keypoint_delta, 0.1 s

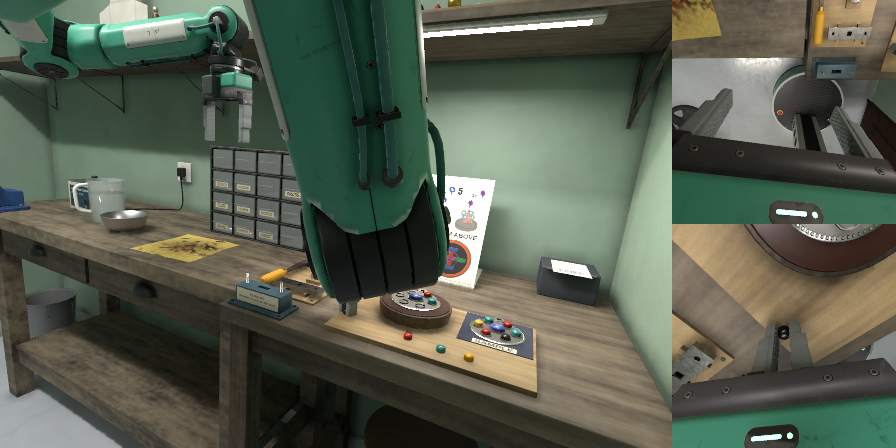R 44 295 651, 0 100 1, 52 0 -85, 13. L -234 -10 790, 0 100 0, 78 0 -62, 110. Base. Camera 318, 1 20 98, 100 -7 0

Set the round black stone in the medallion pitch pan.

R502490500507500488494500510 L500500500 B500500500
